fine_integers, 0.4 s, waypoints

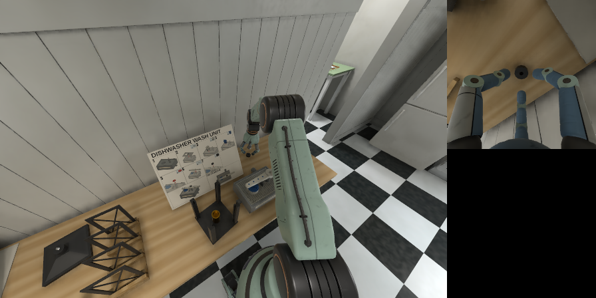R 523 -297 52, 0 0 -100, 97 24 0, 45, tips 0 -30 147, 27 15 146, -26 15 147. Base. Camera 42 169 724, 61 -35 -71, -50 -86 0
52313,-29721,5177,19281,24732,-7,4493,0,-3043,14675,2653,1474,14631,-2647,1540,14652,0,0,0

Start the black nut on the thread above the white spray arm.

52293,-29702,1966,19276,24719,-4,4540,0,-3097,14679,2683,1488,14640,-2677,1547,14660,1,-1,0
